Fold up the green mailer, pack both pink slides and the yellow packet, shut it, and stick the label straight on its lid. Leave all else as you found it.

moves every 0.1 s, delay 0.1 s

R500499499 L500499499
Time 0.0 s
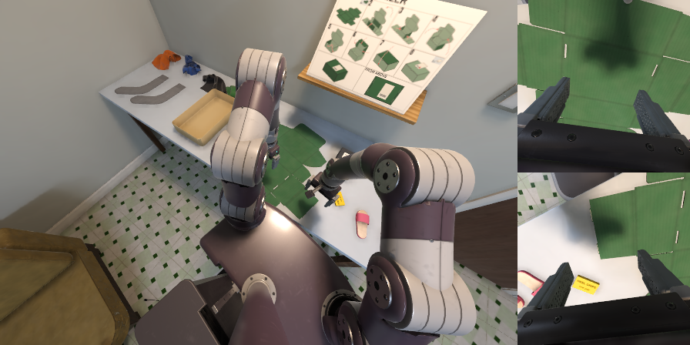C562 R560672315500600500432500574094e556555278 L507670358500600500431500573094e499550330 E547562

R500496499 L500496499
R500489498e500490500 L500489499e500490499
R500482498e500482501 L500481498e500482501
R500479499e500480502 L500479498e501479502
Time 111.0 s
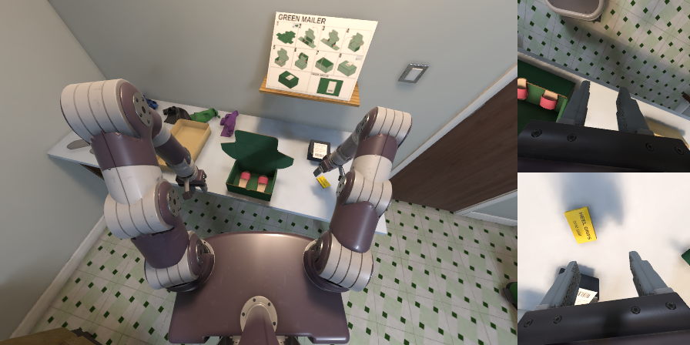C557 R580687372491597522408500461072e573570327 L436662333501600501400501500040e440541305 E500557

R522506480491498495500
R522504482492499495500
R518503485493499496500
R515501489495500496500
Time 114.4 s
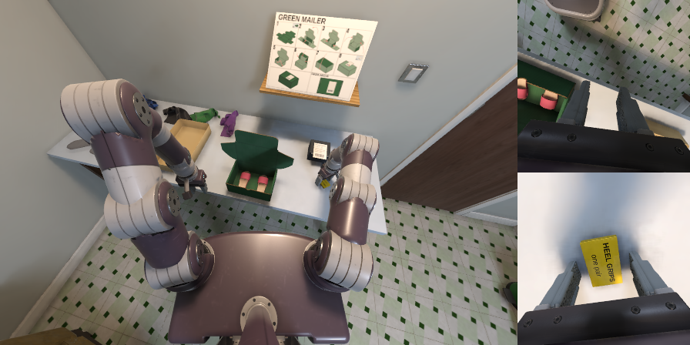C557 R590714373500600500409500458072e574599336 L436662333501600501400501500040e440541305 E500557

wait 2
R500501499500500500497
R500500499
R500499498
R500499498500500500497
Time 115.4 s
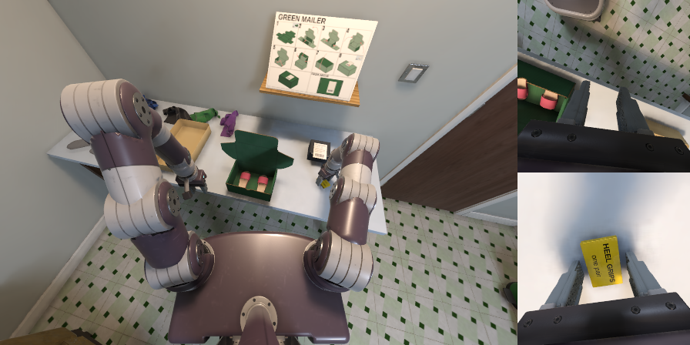C557 R590714373500600500409500457063e574599336 L436662333501600501400501500040e440541305 E500557

R500499499
R500499499500500500497
hold
R500499499500500500497
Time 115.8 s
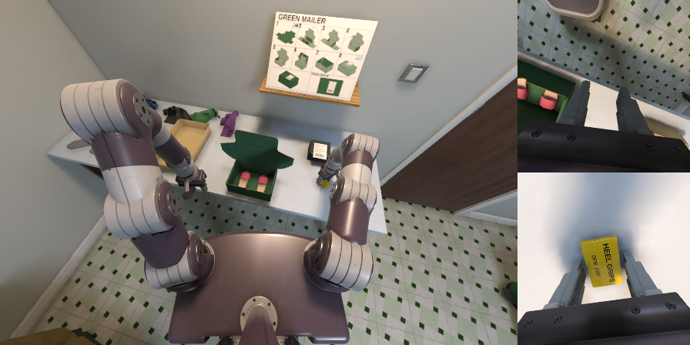C557 R590714373500600500409500457057e574599336 L436662333501600501400501500040e440541305 E500557

hold
R499499499500500500497
hold
R500499500501500500497
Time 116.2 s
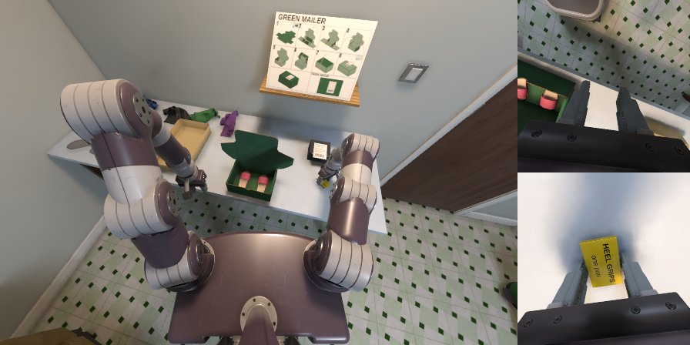C557 R590714373500600500410500457051e574599336 L436662333501600501400501500040e440541305 E500557

hold
R500499499500500500497
hold
R499499499500500500497
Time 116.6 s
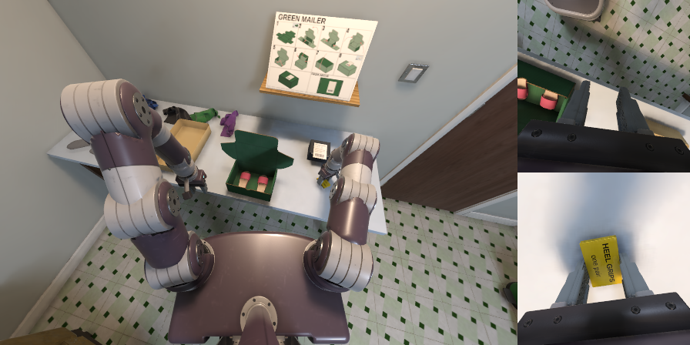C557 R590714373500600500409500457045e575599336 L436662333501600501400501500040e440541305 E500557

hold
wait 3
R500497499
R500487499
R500475499
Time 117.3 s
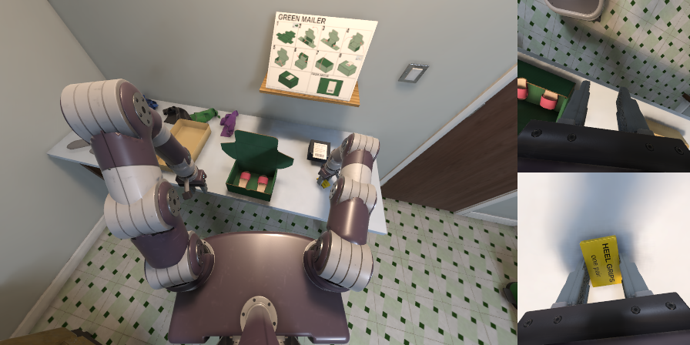C557 R590714373500600500409500457044e574599336 L436662333501600501400501500040e440541305 E500557

R499461499
R497450498
R489448497500502500500
R478453496499503500500
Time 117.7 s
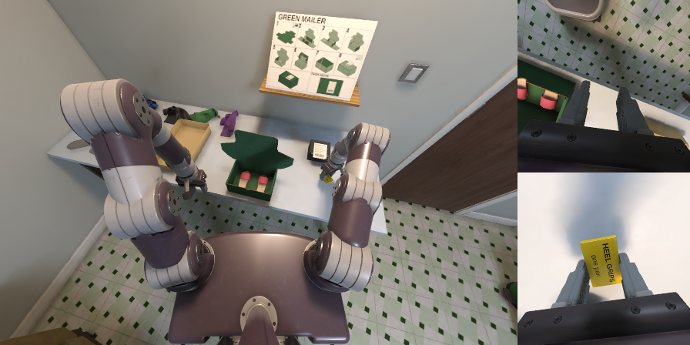C557 R589698373500600501409500458044e573585333 L436662333501600501400501500040e440541305 E500557

R465464492499504500500
R456476486500506500500
R456486475500506500500
R460492465499506501500
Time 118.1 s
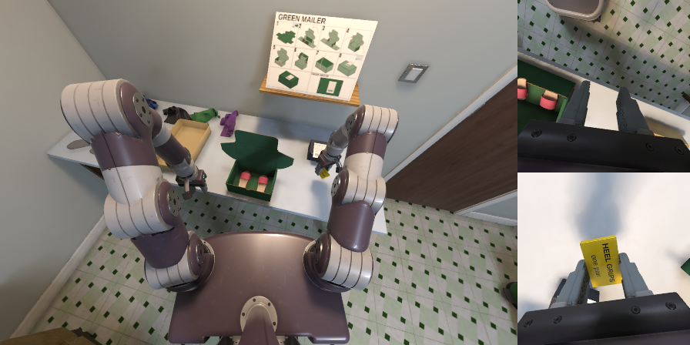C557 R576682370500600501407501464044e564568329 L436662333501600501400501500040e440541305 E500557

R464497458499506501500
R465499457500506501500
R461500463500507501500
R456500473499507501500
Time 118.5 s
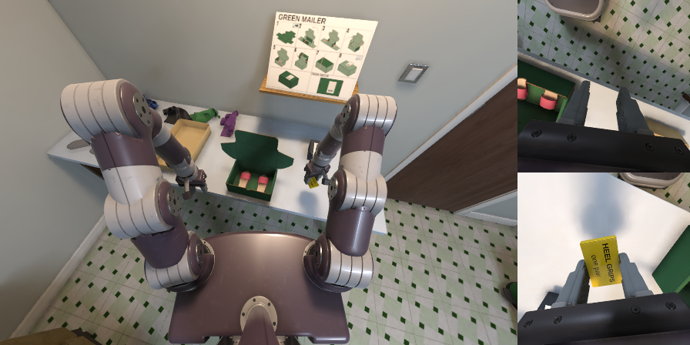C557 R560680354500600501404501472044e555559325 L436662333501600501400501500040e440541305 E500557

R451500490499507501500
R448500506499506500500
R447499514499506500500
R447499516500506501500
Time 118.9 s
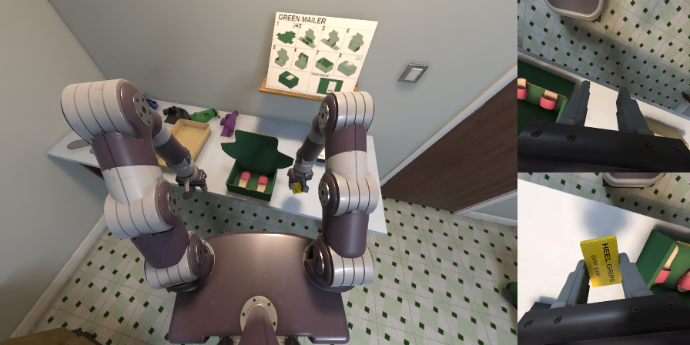C557 R539680349501600500402501483044e540557324 L436662333501600501400501500040e441541306 E500557

R447499517501506501500
R448500516500506501500
R448499517500506501500
R449499516500506501500
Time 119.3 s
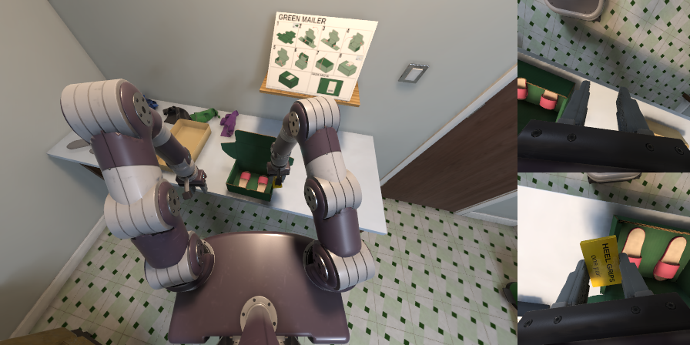C557 R519680355501600500400501491044e525561324 L436662333501600501400501500040e441541305 E500557

R458500513501505501500
R470500509501504501500
R485499505
R495499501
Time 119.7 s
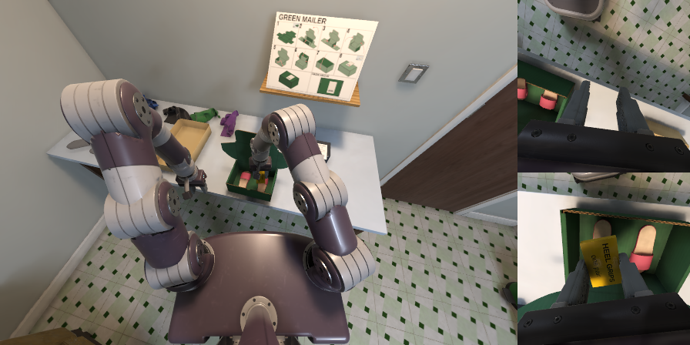C557 R499680362501600500400501499044e516566324 L436662333501600501400501500040e441541305 E500557

R500500499500500501500
hold
hold
B500501499
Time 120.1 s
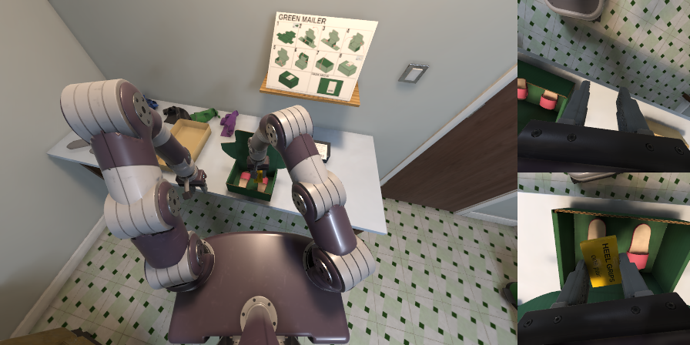C557 R497680363500600500400500500044e515567324 L436662333501600501400501500040e441541305 E500557

B499508492
B497521480
B496536467
B495547456
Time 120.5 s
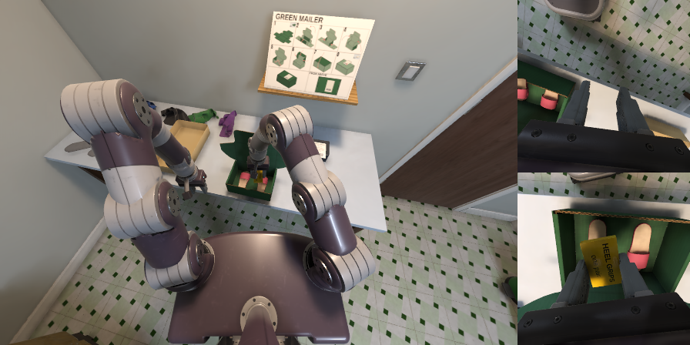C557 R496681363500600500400500500044e513567324 L435662332501600501400501500040e439541305 E500557

B494554450
B494556448
B495552451
B496544459
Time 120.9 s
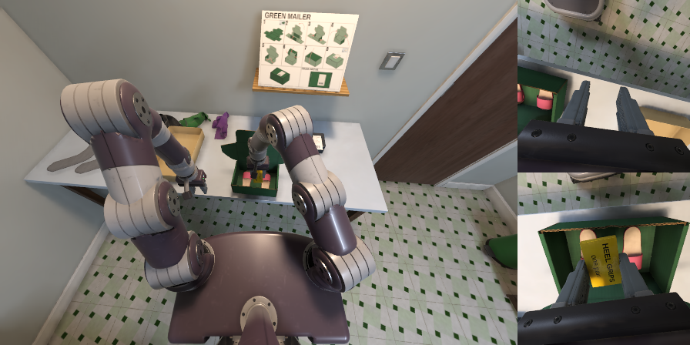C557 R498680363500600500400500500044e516567325 L436662333501600501400501500040e442541306 E500557

B497532470
B498517483
hold
hold
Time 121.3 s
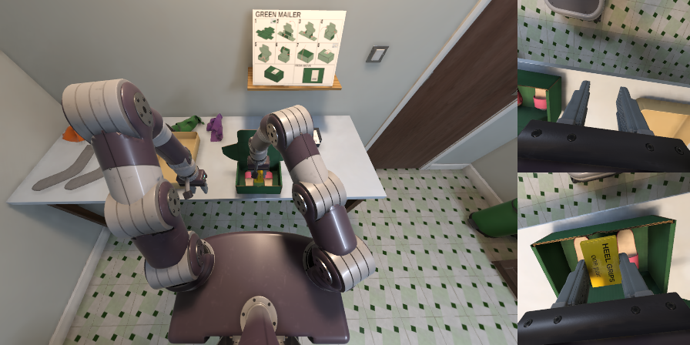C557 R499681363501600500400501500044e518567324 L437663333502600501400502500040e443541305 E500557

hold
R499499499
hold
hold
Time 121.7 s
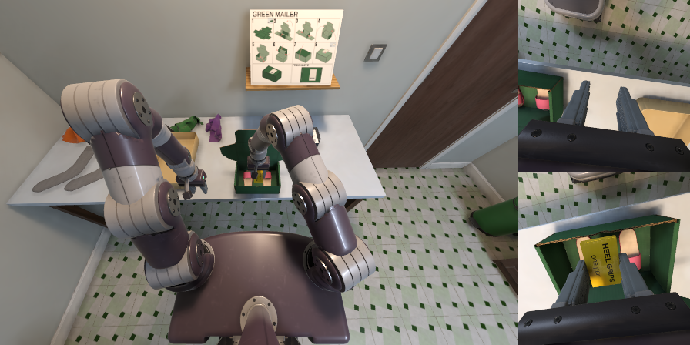C557 R497680363500600500400500500044e514567324 L436662333501600501400501500040e440541305 E500557

hold
hold
R501506506
R499515512
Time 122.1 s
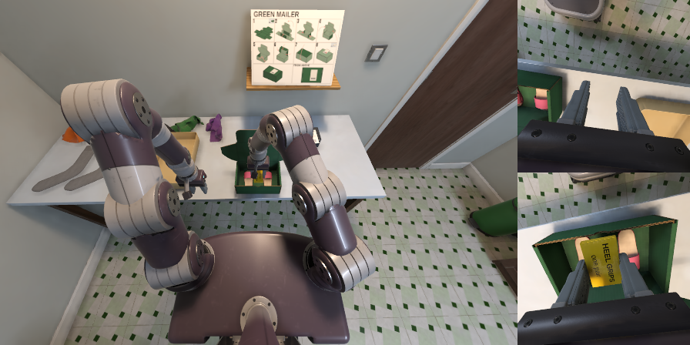C557 R498680363500600500400500500044e515567324 L436662333501600501400501500040e441541305 E500557

R499528511
R499538507
R500543502
R500542499
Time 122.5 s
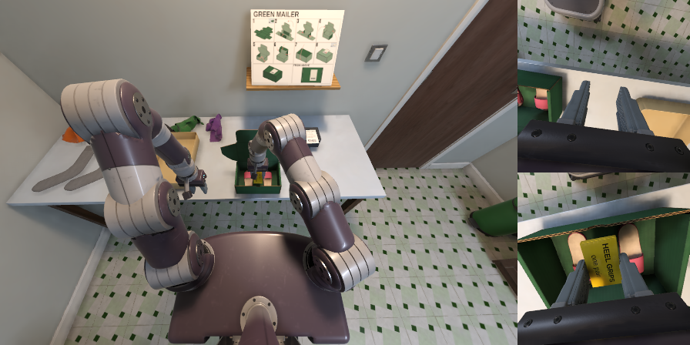C557 R497692367500600499400500500044e514578329 L436662333501600501400501500040e441541305 E500557

R500535498
R501526499
R501517499
R501511499
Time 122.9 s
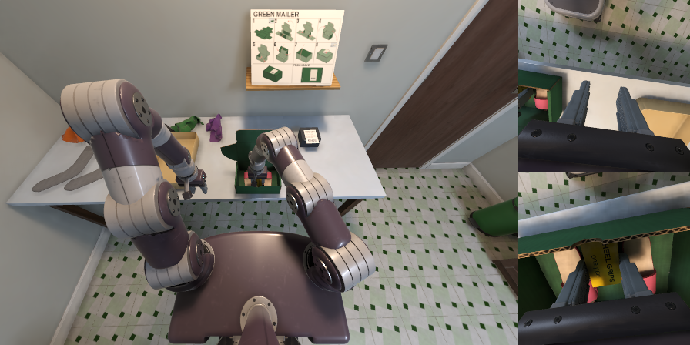C557 R497708367500600500400500500044e512591333 L436662333501600501400501500040e441541305 E500557

R500506499
hold
hold
hold
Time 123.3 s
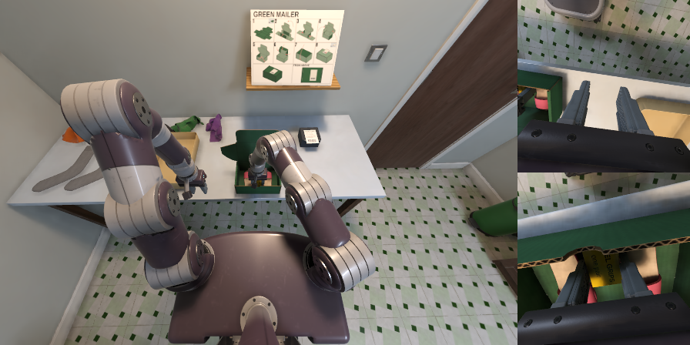C557 R497711368500600500400500500044e512594333 L436662333501600501400501500040e441541305 E500557

R501499499
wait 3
R500499499500500500512 L505496502501504501500
R500498499 L509493507502508501500
R501489499 L514489512503512502500
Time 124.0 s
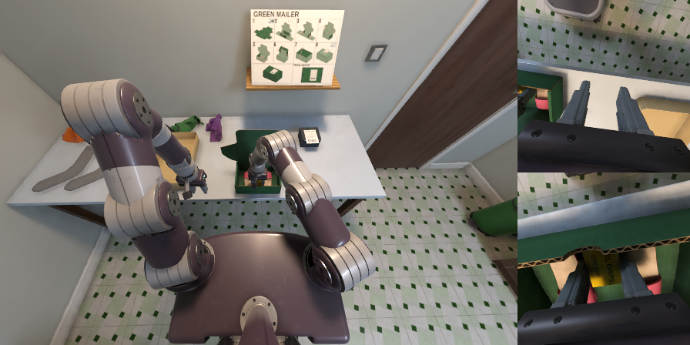C557 R497711367500600500400500500046e512594333 L437662333501600501400501503040e442541305 E500557

R502477499 L517487515504515503500
R501463499 L519486516505516503500
R502454498 L520485516505517503500
R505450496 L519485516504517502500
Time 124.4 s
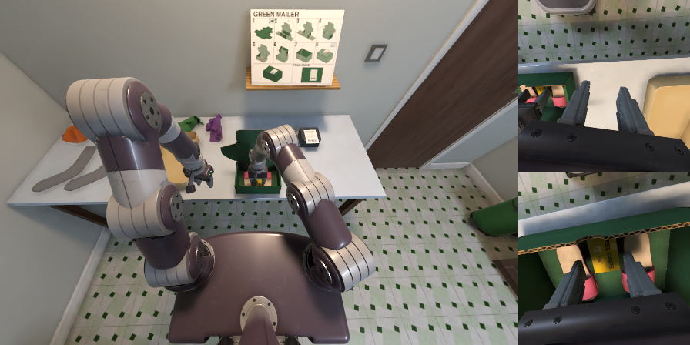C557 R497702367500600500400500500056e513586331 L443657340498600507403496523040e447539302 E500557

R511452494 L519486516504517502504
R523462487 L519486516505517503500
R535473481 L519486516505517503500
R542480477 L519485517505517502500
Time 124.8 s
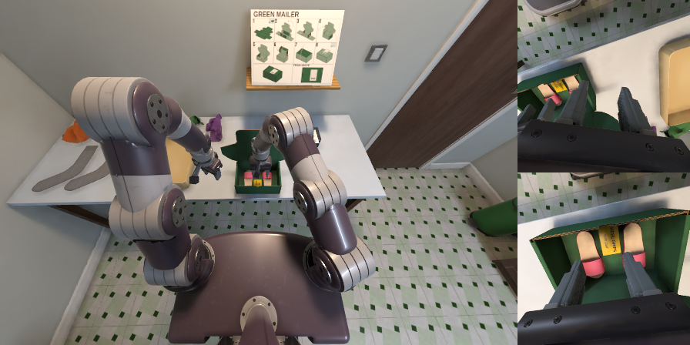C557 R502682365500600500400500500056e518568326 L451651347496599514412490547044e452537300 E500557

R544484476 L519486517505516502500
R544486476 L519486516505516503500
R544486476 L518486516504517503500
R544485476 L518486516504517503500
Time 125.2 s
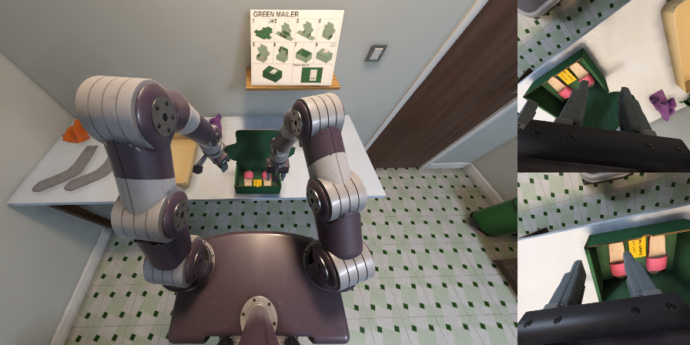C557 R520675355499600501400499500056e529556321 L459645355497597522428482567044e455536298 E500557

R544485476 L518486516505516503506
R544486475 L518486516505517502500
R544486475 L518486516505517502500
R544485476 L518485517505516503500
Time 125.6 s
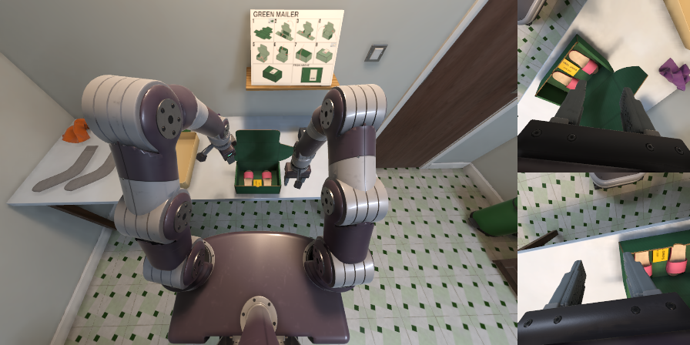C557 R539669345499600501400499500056e541548315 L467639362499596529448475582050e457536297 E500557

R543486476 L518485516505517503500
R535489480 L518486516504517502500
R525492486 L517486516504517502500
R513495493 L517486517505517503500
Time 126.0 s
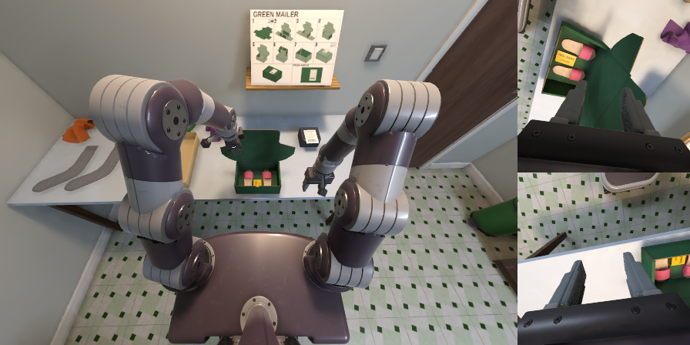C557 R556663335499600501400499500056e551542307 L475633370503594535472468590050e459536298 E500557

R504498497 L516487520505516503505
L513492529504513502500
L510496538503510501500
L505499536502506500500
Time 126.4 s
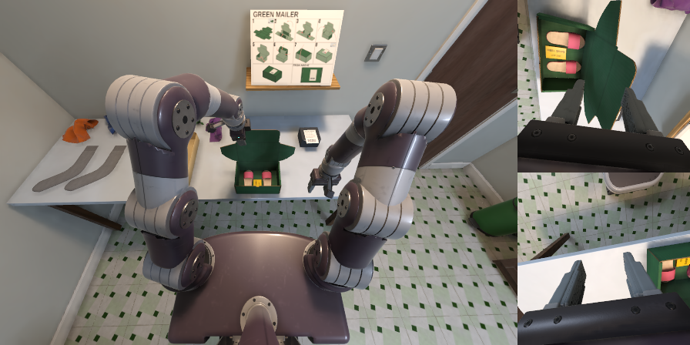C557 R560662334500600500400500500056e553541305 L482628380508592539495461592055e461538302 E500557

L501502527
L499501513
L498499502501499500500
hold
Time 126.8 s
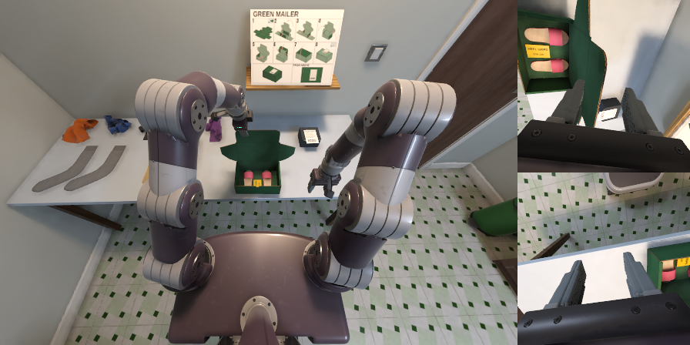C557 R560662333500600500400500500056e553541304 L484629392511591540501460592055e462544309 E500557

hold
hold
L499502498
L499511497
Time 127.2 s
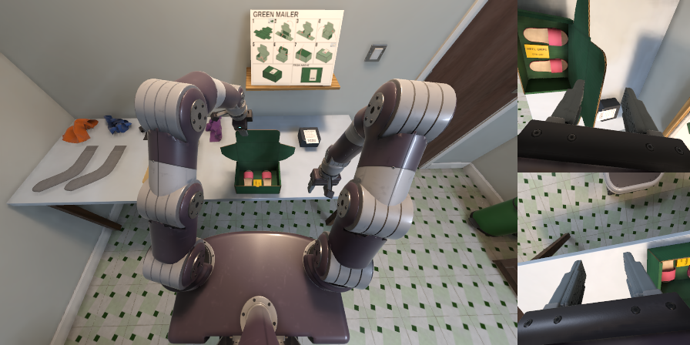C557 R560662334500600500400500500056e553541305 L484628392510591540500460591055e462544310 E500557

L499520497500500500495
L500526498
L500525497502500499494
L500517490508501498500
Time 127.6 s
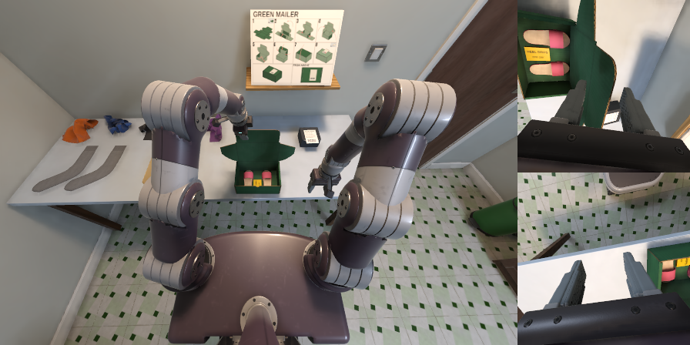C557 R560662334500600500400500500056e553541305 L484636392510591540500460592050e463546313 E500557

L500506482514502497471
L500505479516503496500
L500512481515503497492
L500514487515502497500
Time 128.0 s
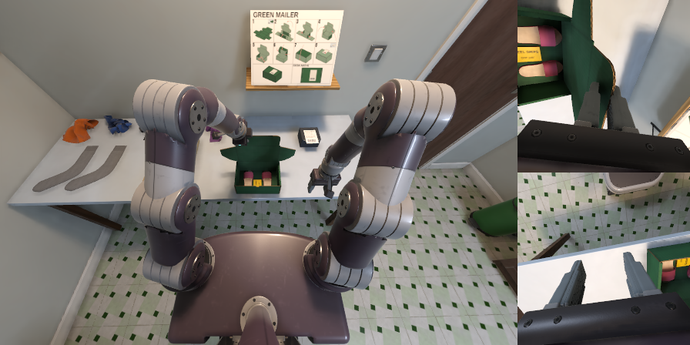C557 R560662334500600500400500500056e553541306 L484639387515581557500443582016e462543309 E500557

L500513490516502497500
L500511491516503497500
L500509491516503497500
L500508491517503498500
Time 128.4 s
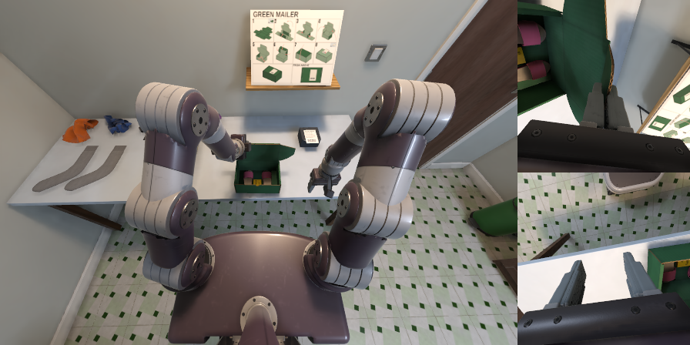C557 R560662334500600500400500500056e553541305 L484643381520564574500424565009e463545309 E500557

L500508491517502498503
L500508492517502498503
L500508493518502499496
L499509494518501499500
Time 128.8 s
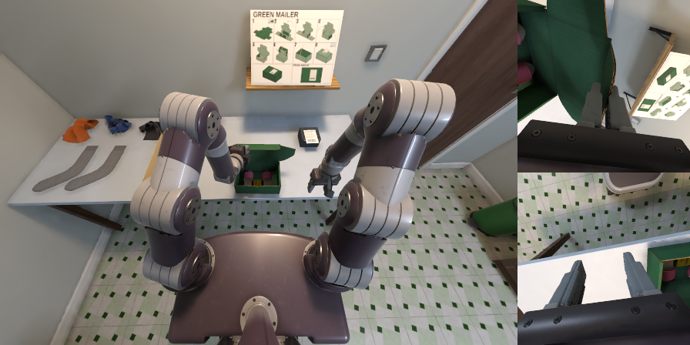C557 R560662334500600500400500500056e553541305 L484646378524545586500412547012e466554316 E500557

L499508494518501499500
L499508494518500500500
L499508495518499500500
L499508495518499500500
